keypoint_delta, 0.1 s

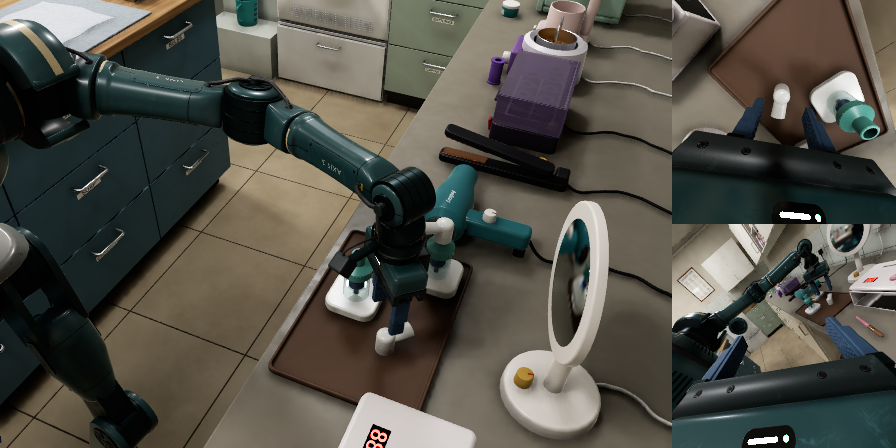R -343 507 333, 66 7 75, 67 38 -63, 110. L 96 676 591, -1 100 1, -31 -1 95, 54. Camera 767, 2 66 75, 100 -3 0

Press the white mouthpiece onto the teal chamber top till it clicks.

R500500500 L500517498498500502507500496
